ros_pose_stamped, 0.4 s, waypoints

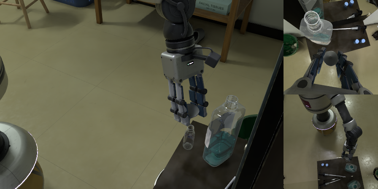R 306 637 141, 32 12 -94, 34 -94 0, 42. Camera 791 397 654, -73 18 -66, 24 97 0
pose: {position: {x: 0.3059, y: 0.6371, z: 0.1408}, orientation: {x: -0.970, y: -0.171, z: -0.170, w: 0.030}}
gripper: {position: 0.0416}

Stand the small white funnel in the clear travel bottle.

pose: {position: {x: 0.3016, y: 0.6465, z: 0.1388}, orientation: {x: -0.970, y: -0.169, z: -0.170, w: 0.032}}
gripper: {position: 0.0391}
